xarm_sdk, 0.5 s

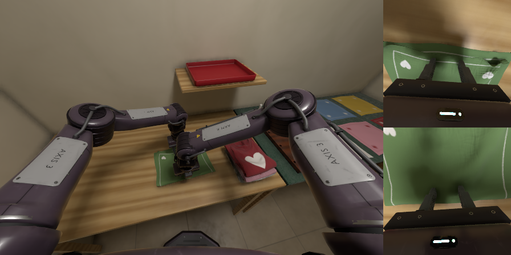R 429 30 20, 18 5 -98, 28 -96 0, 49. L 566 71 18, 0 0 -100, 28 -96 0, 50. Base. Head 0 45. Camera 138 1 641, 70 0 -71, 0 -100 0
right.set_servo_cartesian([429.0, 29.8, 19.8, -179.9, -10.6, 16.2])
right.set_gripper_position(377)
left.set_servo_cartesian([566.1, 70.7, 17.6, -179.9, -0.2, 16.4])
left.set_gripper_position(389)
base.move(0.0, 0.0, 0.0)
head.move(0.1, 45.1)

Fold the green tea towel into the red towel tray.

right.set_servo_cartesian([428.6, 30.4, 12.3, -179.8, -10.5, 16.2])
left.set_servo_cartesian([564.9, 70.4, 10.2, -179.9, -0.1, 16.4])
base.move(0.0, -0.1, 0.0)
